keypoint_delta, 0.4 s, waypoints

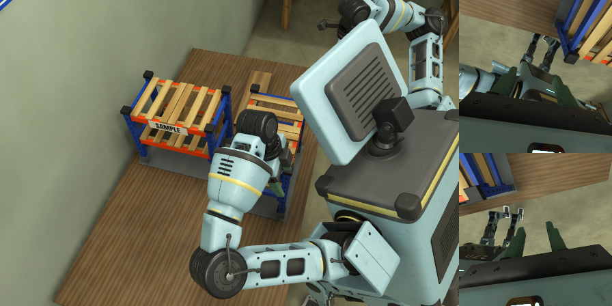R 333 831 929, 0 100 0, 29 0 96, 41. L 104 798 473, 33 94 -9, 30 -1 95, 70. Base. Camera 1198, -4 82 57, 100 4 0

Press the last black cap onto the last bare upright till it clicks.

R500500501500500499500500499 L479508460499501496497499496 B500500500
